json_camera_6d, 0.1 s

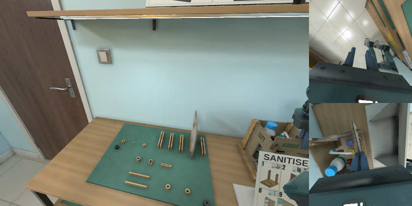R 560 147 500, 20 87 45, -18 49 -85, 5. L -433 201 141, 0 87 50, 91 -20 35, 31. Base. Head -24 30. Camera 621, 0 -87 -50
{"right": {"position": [0.560, 0.147, 0.500], "rotation": [0.962, -0.088, -0.258, -0.185, 0.487, -0.854], "gripper": 0.005}, "left": {"position": [-0.433, 0.201, 0.141], "rotation": [-0.407, -0.458, 0.790, 0.913, -0.200, 0.355], "gripper": 0.031}, "base": [0.000, 0.000, 0.000], "head": [-0.419, 0.524]}

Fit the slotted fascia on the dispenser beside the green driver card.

{"right": {"position": [0.560, 0.151, 0.502], "rotation": [0.962, -0.088, -0.258, -0.185, 0.488, -0.853], "gripper": 0.005}, "left": {"position": [-0.433, 0.201, 0.141], "rotation": [-0.407, -0.458, 0.790, 0.913, -0.200, 0.355], "gripper": 0.031}, "base": [0.000, 0.000, 0.000], "head": [-0.417, 0.527]}
